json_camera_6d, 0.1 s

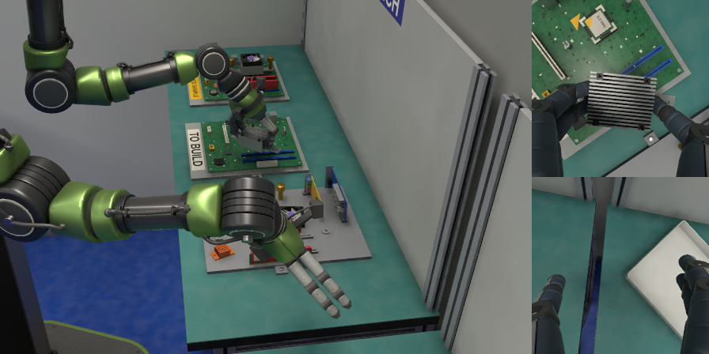R 89 171 1060, 59 68 44, 28 33 -90, 126, tips 0 -75 146, 12 74 147, -12 74 147. L -26 -99 1582, 14 59 79, 86 33 -40, 61, tips 0 40 145, 12 -38 147, -12 -38 147. Base. Camera 920, 2 -81 -58
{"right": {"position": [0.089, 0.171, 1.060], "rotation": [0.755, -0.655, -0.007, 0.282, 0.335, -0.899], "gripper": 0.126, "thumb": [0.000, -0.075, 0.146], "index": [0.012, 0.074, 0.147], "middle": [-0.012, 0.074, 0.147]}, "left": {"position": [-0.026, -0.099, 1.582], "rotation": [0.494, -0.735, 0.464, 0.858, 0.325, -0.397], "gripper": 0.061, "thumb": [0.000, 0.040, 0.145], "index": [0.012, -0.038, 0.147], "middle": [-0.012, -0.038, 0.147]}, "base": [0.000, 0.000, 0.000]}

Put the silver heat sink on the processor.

{"right": {"position": [0.089, 0.171, 1.060], "rotation": [0.755, -0.656, -0.008, 0.281, 0.335, -0.899], "gripper": 0.126, "thumb": [0.000, -0.075, 0.146], "index": [0.012, 0.074, 0.147], "middle": [-0.012, 0.074, 0.147]}, "left": {"position": [-0.018, -0.129, 1.627], "rotation": [0.299, -0.796, 0.527, 0.951, 0.207, -0.228], "gripper": 0.046, "thumb": [0.000, 0.006, 0.135], "index": [0.012, -0.010, 0.140], "middle": [-0.012, -0.010, 0.140]}, "base": [0.000, 0.000, 0.000]}
